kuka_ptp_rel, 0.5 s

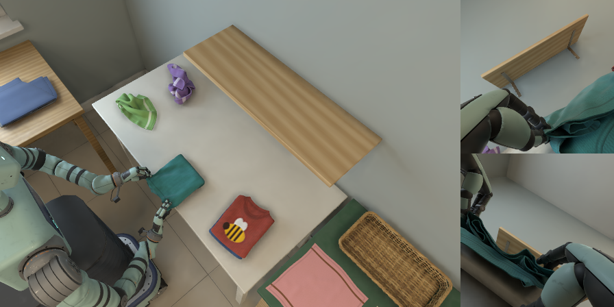R joints 9 14 -43 63 11 81 -41, 431 -91 -13, 94 31 -10, 10 0 99, 62, tips 13 5 105, 18 86 105, 3 73 105. L joints 16 33 -57 105 -57 -52 124, 446 68 26, 71 -33 -62, -65 3 -76, 0, tips 11 -34 105, 19 -41 105, 3 -37 104. Torso joints 253. Base. Camera 300 -642 1276, 34 39 -86, 76 -65 0

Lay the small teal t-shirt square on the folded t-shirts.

R: PTP_REL {A1 -0.41, A2 0.56, A3 0.31, A4 2.28, A5 0.92, A6 -1.92, A7 0.05}
R: GRIP(51.1)
R: SET_thumb({thumb_x 0.1, thumb_y 6.4, thumb_z 0.0})
R: SET_middle({middle_x 0.0, middle_y -6.9, middle_z 0.1})
